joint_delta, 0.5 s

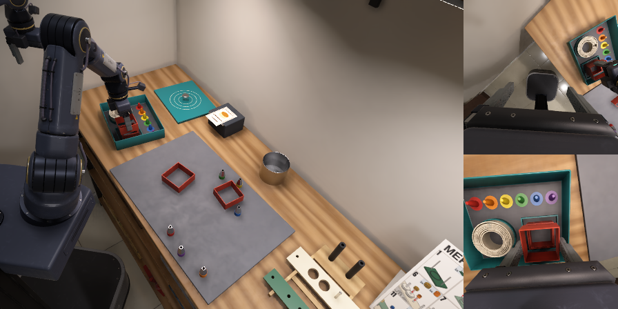R joints -23 42 -29 100 -8 43 60, 479 -218 938, 0 -7 -100, -81 -58 4, 72. L joints -29 31 0 79 -18 81 33, 472 57 1154, 0 0 -100, 0 -100 0, 110. Torso joints 574. Base. Camera -399 -638 1791, 68 -1 -73, 11 -99 12

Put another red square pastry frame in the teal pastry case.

R478529481497482494529496 B500500500
